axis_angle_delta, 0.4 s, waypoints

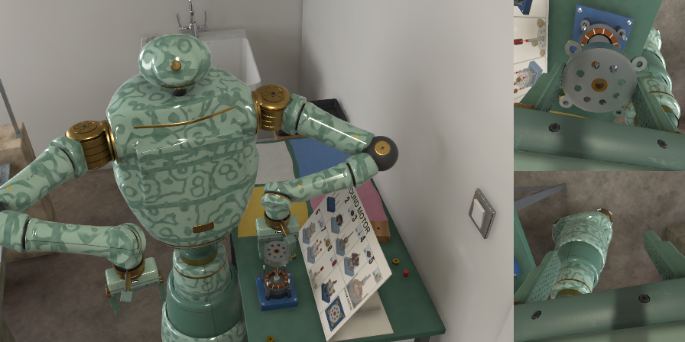R 354 -208 275, 0 1 -100, 1 -100 -1, 98. L 238 182 185, -1 -1 -100, -19 -98 1, 76. Base. Camera 1215 -180 1335, -74 23 -63, 32 95 -2

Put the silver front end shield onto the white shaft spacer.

right position: 0.0 0.0 0.0; rotation: -0.57 -0.02 0.82 0.8
left position: 0.2 0.0 -0.8; gripper: 6.6
base: 0.0 0.0 0.0
